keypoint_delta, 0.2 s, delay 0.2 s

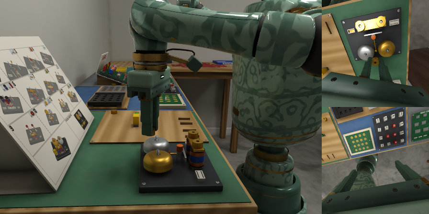R 91 -37 1144, 0 100 0, -6 0 100, 110. L -20 182 497, 0 100 1, -35 0 -94, 21. Base. Camera 266, 0 27 96, 100 -1 0

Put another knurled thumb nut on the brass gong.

R500500500500500500500500500 L516508460505499504498499496 B500500500
